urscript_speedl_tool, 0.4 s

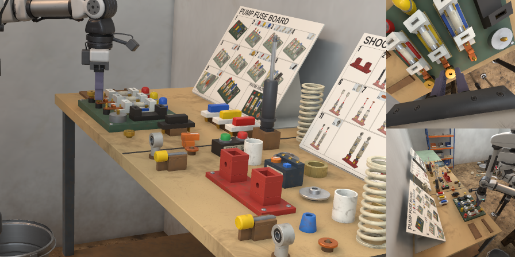R -221 383 1614, 0 100 0, 13 0 -99, 22. Base. Camera 1208, 2 28 96, 100 -6 0

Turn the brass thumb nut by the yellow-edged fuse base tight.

speedl(in_tool([0.000, 0.000, -0.002, 0.00, 0.00, 0.55]), a=5)
rq_move(178)
set_base([0.000, 0.000, 0.000])
